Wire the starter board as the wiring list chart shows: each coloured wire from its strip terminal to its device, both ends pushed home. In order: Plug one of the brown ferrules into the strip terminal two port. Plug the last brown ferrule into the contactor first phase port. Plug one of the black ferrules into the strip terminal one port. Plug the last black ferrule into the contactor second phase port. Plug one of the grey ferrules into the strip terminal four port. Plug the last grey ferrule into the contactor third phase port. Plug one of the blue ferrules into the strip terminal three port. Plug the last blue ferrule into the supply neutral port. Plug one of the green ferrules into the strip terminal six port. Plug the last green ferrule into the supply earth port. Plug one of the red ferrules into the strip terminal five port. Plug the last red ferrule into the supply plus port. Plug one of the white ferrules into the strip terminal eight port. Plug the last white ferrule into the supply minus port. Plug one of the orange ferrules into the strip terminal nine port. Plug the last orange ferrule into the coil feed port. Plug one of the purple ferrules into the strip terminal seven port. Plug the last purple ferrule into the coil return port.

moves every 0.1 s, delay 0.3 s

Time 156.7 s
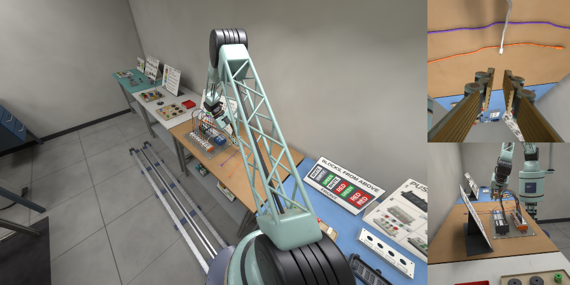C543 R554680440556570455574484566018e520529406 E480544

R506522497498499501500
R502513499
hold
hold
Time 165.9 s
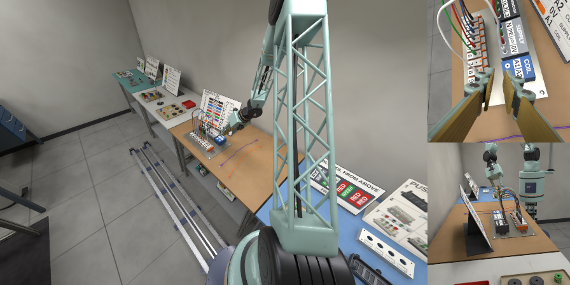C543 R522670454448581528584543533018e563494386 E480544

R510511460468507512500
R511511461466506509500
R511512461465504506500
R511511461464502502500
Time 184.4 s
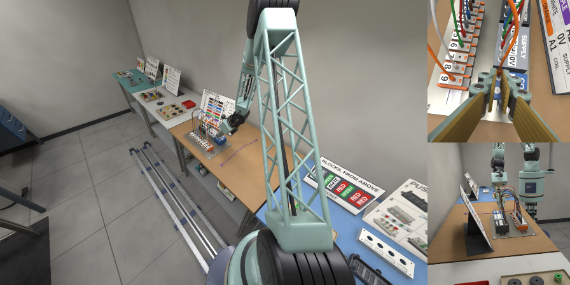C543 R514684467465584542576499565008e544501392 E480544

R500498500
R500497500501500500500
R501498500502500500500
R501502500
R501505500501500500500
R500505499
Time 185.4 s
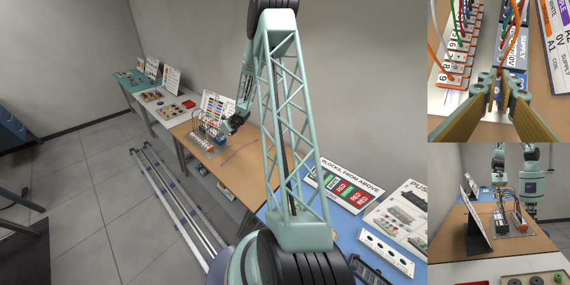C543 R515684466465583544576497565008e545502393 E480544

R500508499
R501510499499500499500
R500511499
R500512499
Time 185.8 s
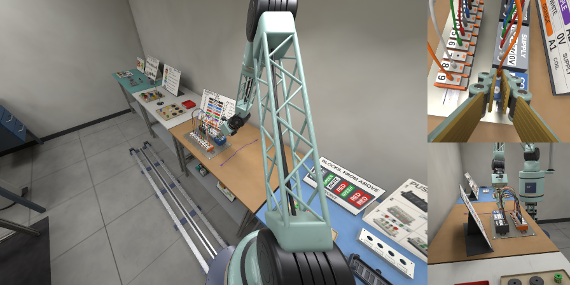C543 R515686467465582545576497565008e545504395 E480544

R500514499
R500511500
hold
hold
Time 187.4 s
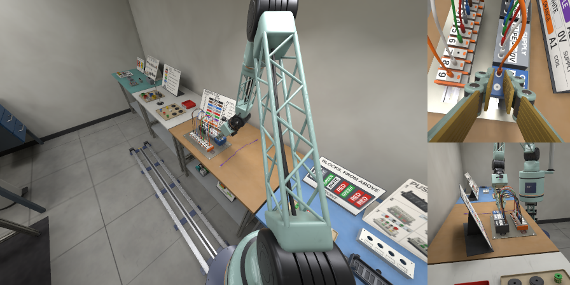C543 R516684464465583544576497565019e546500392 E480544

R513487485487514523500
R512490486486514524500
R512491487485514524500
R511493487482512524500
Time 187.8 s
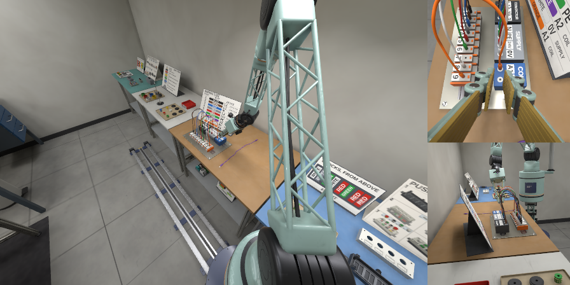C543 R521675458456579543584519551019e558495387 E480544

R510493486480511524500
R509497486478510523500
R506500485477508522500
R503505484475506521500
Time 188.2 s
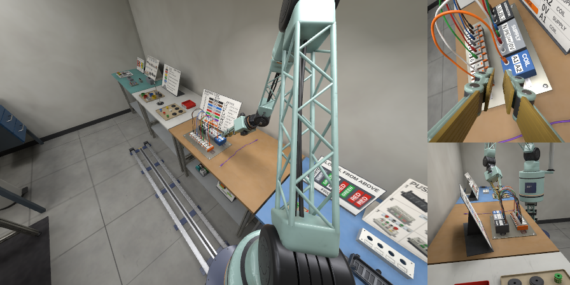C543 R526671453440571536580555525019e572498388 E480544

R501508483472504519500
R500511482470502517500
R500512482469500514500
R500512481468498511500
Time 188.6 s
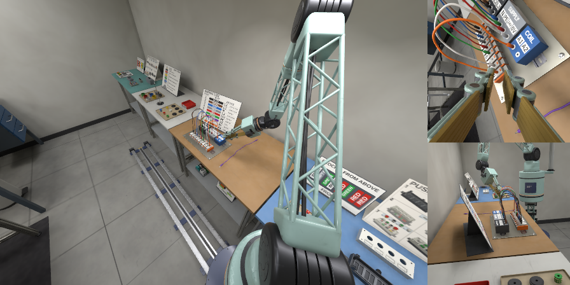C543 R528671446424561523561579492019e583509393 E480544

R500511481468496507500
R500512481467495503500
R500513481466493499500
R499513481466491495500
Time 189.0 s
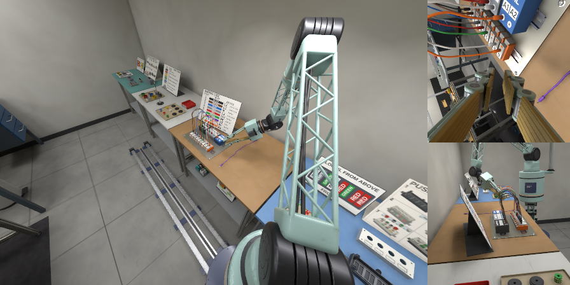C543 R528676437414551494547574452019e588523400 E480544

R499513481466490491500
R499515481467489485500
R499519481469489482500
R497525484476490485500
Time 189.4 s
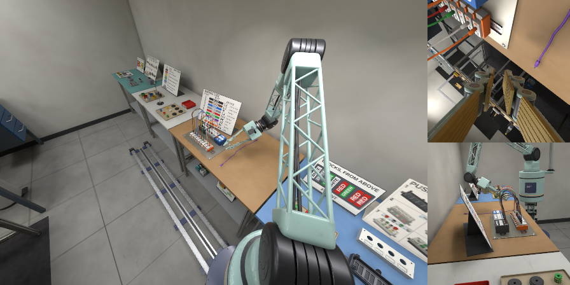C543 R528680430418546466555546430019e583538408 E480544

R496530488485493490500
R497527492493496495500
R497519495
R498510498
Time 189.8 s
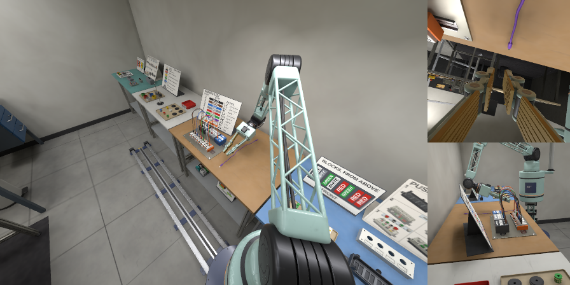C543 R527690423435543437570502429019e572553416 E480544

hold
hold
R500501499
R497507496
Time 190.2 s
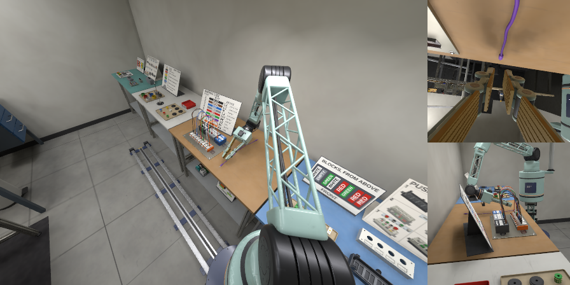C543 R526696422436542435571500430019e571558417 E480544

R493514492
R490519489
R490520488
R492516491
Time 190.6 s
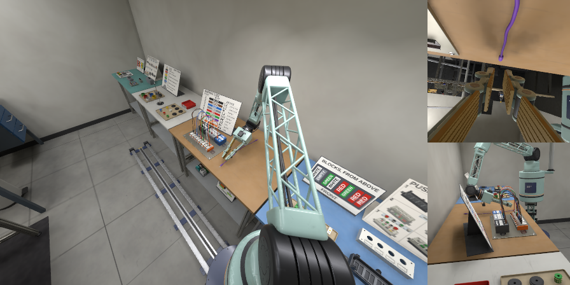C543 R525697421436542435571500430019e570559418 E480544

R495510495
hold
R500501499
R500500500500500499481
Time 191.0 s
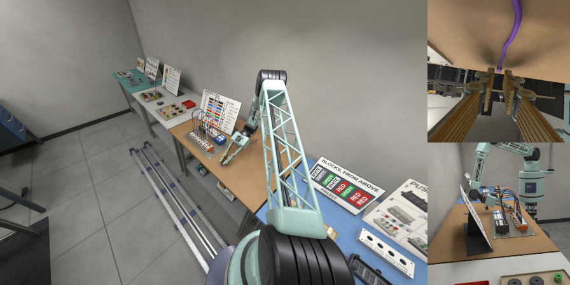C543 R522705417436542435571500430019e568564419 E480544

hold
R500500500500500500500
hold
hold
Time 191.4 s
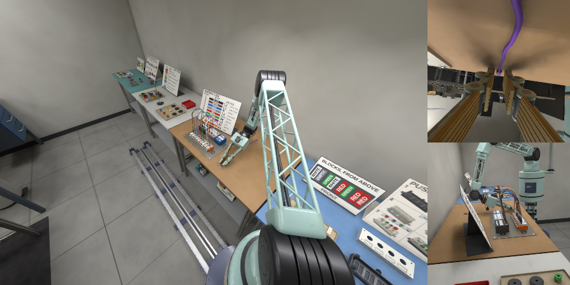C543 R521705416436542435571500430016e568563419 E480544

hold
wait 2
R499494499
R498486497
R498475492499499497500
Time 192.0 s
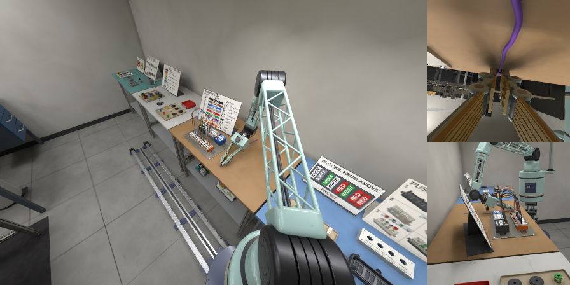C543 R521705416436542435571500430008e568564419 E480544

R498467485498497494500
R498463471496494488500
R499462459494491483500
R500463450494488478500
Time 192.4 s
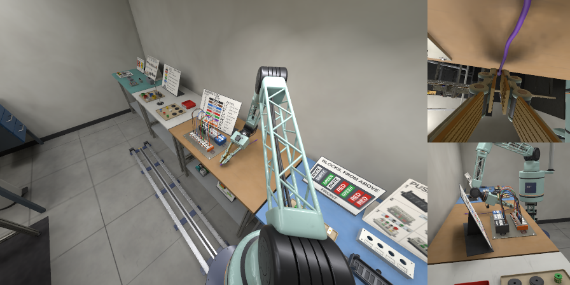C543 R521698414437543435571498430008e566553416 E480544

R502463446495486475500
R502464444497485474500
R502464445499484475500
R501464445500483476500
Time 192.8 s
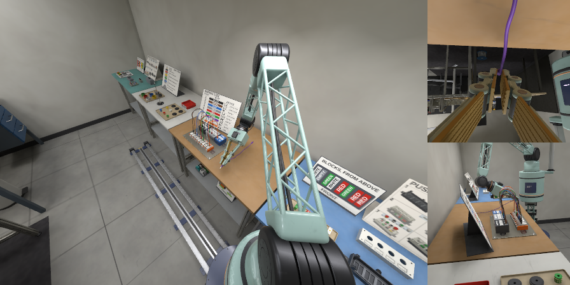C543 R520681393460554426574471439008e552527408 E480544

R501464446502483476500
R499468456506482477500
R496474473510482479500
R489486502514484482500
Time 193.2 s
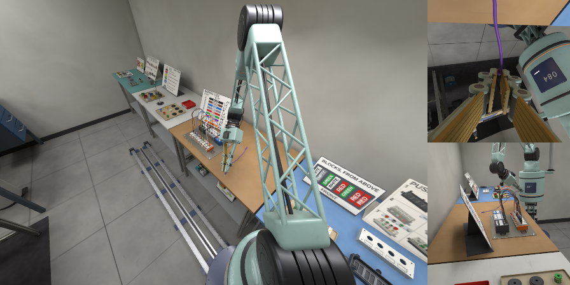C543 R521668372491563423572450451008e530502392 E480544

R483498529518486485500
R479506549521489488500
R476510558523491491500
R476511562525493494500
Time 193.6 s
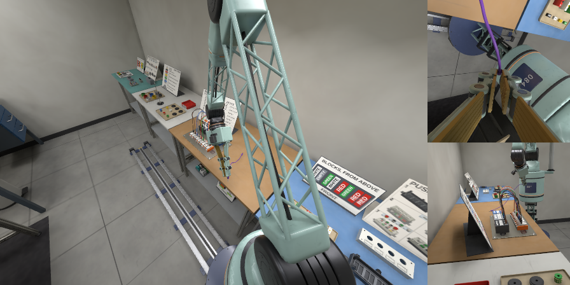C543 R517659368529574440566439456008e508488375 E480544

R475512563525495496500
R475511563525496497500
R475511563525497499500
R475511563524498501500
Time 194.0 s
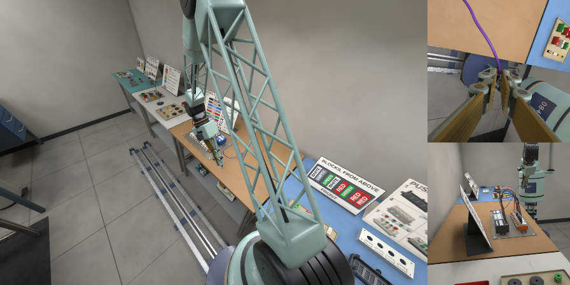C543 R509663390541584464564445446008e496488370 E480544

R474511563523498502500
R472512562523499504500
R470512561522499505500
R469513559521499506500
